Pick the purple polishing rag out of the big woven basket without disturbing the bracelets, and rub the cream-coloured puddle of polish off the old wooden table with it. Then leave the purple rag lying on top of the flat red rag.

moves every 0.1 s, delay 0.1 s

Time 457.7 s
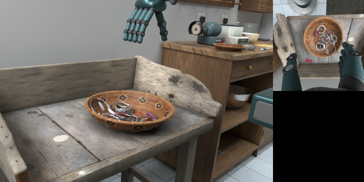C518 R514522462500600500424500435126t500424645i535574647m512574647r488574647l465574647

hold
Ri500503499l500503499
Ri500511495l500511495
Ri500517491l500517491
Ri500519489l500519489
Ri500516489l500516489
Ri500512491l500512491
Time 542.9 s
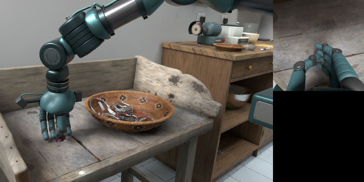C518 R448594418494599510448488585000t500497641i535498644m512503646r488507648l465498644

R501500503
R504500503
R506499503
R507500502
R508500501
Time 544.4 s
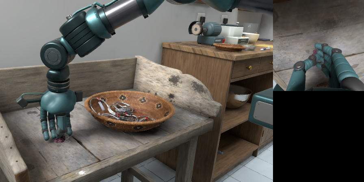C518 R448594418494599510448488585000t500497641i535497644m512503646r488507648l465497644

R499500503
R501500503
R504500503
R506499503
R507499502
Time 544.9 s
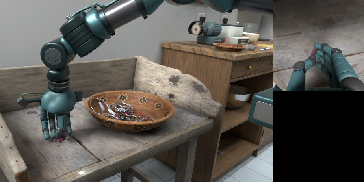C518 R449594419493599510448488585000t500497641i535497644m512503646r488507648l465497644

R508501501
R507501499
R504500498
R501499497
R498500497
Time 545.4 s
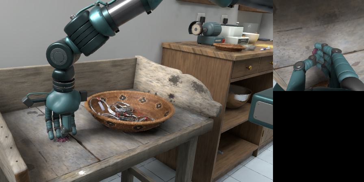C518 R451594419494599510448488585000t500497641i535497644m512503646r488507648l465497644

R496500497
R494500497
R493500498
R492500499
R494501501
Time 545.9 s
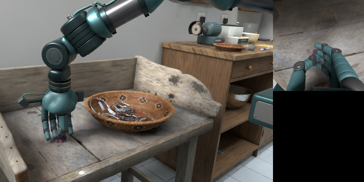C518 R449594418494599510448488585000t500497641i535497644m512503646r488507648l465497644

R496500502
R499500503
R501500503
R504500503
R506499503
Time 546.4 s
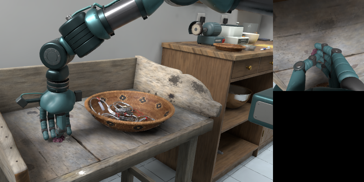C518 R448594419494599510448488585000t500497641i535497644m512503646r488507648l465497644

R507499502
R508501501
R506501499
R504500498
R502500497
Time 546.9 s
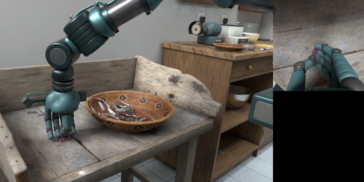C518 R451594419494599510448488585000t500497641i535497644m512503646r488507648l465497644

R499500497
R495500497
R494500498
R496500503
R498500508
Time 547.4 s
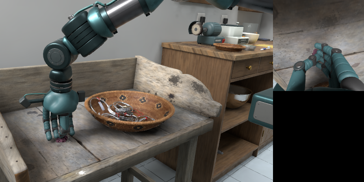C518 R449594419494599510448488585000t500497641i535497644m512503646r488507648l465497644

R501500512
R502500512
R500500509
R497500504
R498500502
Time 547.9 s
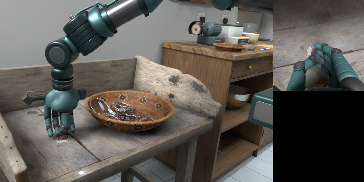C518 R449594423494599510448488585000t500497641i535497644m512503646r488507648l465497644

R500500503
R502500503
R504500503
R504500502
R504500501
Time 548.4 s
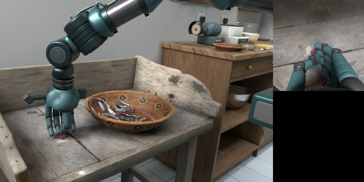C518 R450594425494599510448488585000t500497641i535497644m512503646r488507648l465497644

R502500499
R500500498
R497500497
R496499497
R497497497
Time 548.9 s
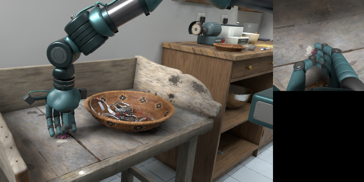C518 R450594424494599510448488585000t500497641i535497644m512503646r488507648l465497644

R499494499
R499490501
R497486502
R495484504
R494485506
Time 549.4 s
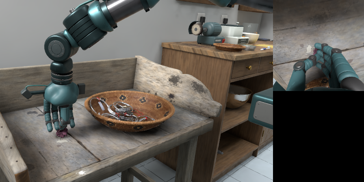C518 R449589424493599510448488585000t500497641i535497644m512503646r488507648l465497644

R494488506
R495491505
R497496503
hold
hold
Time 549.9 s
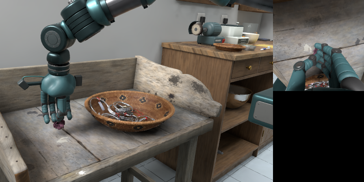C518 R446585426494599510448488585000t500497641i535497644m512503646r488507648l465497644

hold
hold
hold
hold
R502502498
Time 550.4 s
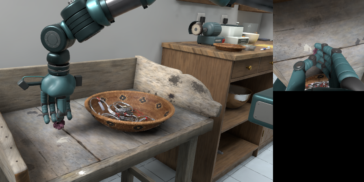C518 R446585426494599510448488585000t500497641i535497644m512503646r488507648l465497644

R504506497
R505512495
R506516495
R506518495
R505515496
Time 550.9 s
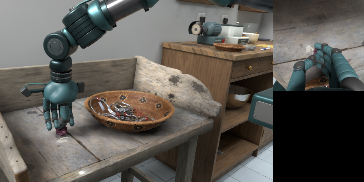C518 R449590424494599510448488585000t500497641i535497644m512503646r488507648l465497644

R503512496
R502507498
hold
R500501500
hold
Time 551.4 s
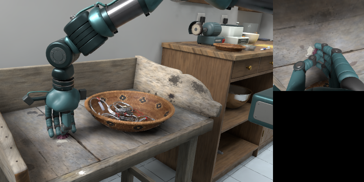C518 R450594423494599510448488585000t500497641i535497644m512503646r488507648l465497644

hold
hold
R499500500
R498501500
R498502498
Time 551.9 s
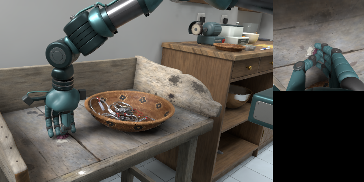C518 R450595423494599510448488585000t500497641i535497644m512503646r488507648l465497644

R498503497
R500502497
R502502498
R503502499
R503502500
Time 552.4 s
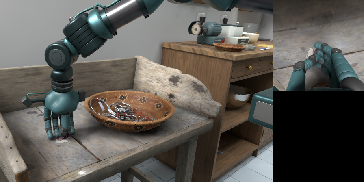C518 R450595422493599510448488585000t500497641i535497644m512503646r488507648l465497644

R504501501r500490496
R503502503t500507497m500495498
R501502504
R500501504
R499502503
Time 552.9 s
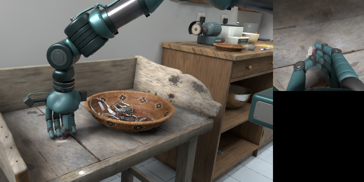C518 R450595423493599510448488585000t500497641i535497644m512502646r488506648l465497644

R497502503
R496501501
R496502500
R497502496
R497501493
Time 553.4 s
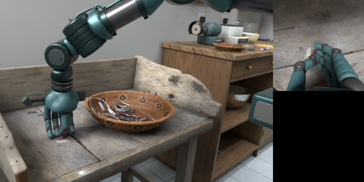C518 R449596423494599510448488585000t500497641i535497644m512502646r488506648l465497644

R498501490
R499502490
R502502489
R504501490
R505501492m500494497
